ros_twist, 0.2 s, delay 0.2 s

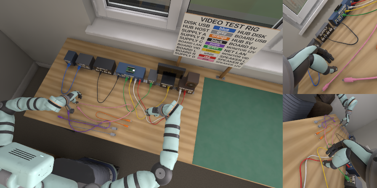R 597 -384 863, 6 0 -100, -1 100 0, 20, tips 13 23 104, 20 56 105, 6 56 106. L 582 96 830, 1 -1 -100, -100 7 -1, 20, tips 13 -23 105, 20 -55 105, 6 -56 105. Base. Camera 344 -395 1792, 36 11 -93, 26 -97 -1

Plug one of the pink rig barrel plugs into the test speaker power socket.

right_twist: {linear: {x: -0.001, y: 0.002, z: 0.001}, angular: {x: 0.00, y: 0.00, z: 0.00}}
right_gripper: {position: 0.020}
right_thumb: {thumb_x: 0.000, thumb_y: 0.000, thumb_z: 0.000}
right_index: {index_x: 0.000, index_y: 0.000, index_z: 0.000}
right_middle: {middle_x: 0.000, middle_y: 0.000, middle_z: 0.000}
left_twist: {linear: {x: 0.005, y: 0.169, z: -0.006}, angular: {x: -0.01, y: -0.03, z: 0.12}}
left_gripper: {position: 0.020}
left_thumb: {thumb_x: 0.000, thumb_y: 0.000, thumb_z: 0.000}
left_index: {index_x: 0.000, index_y: 0.000, index_z: 0.000}
left_middle: {middle_x: 0.000, middle_y: 0.000, middle_z: 0.000}
cmd_vel: {linear: {x: 0.000, y: 0.000}, angular: {z: 0.00}}
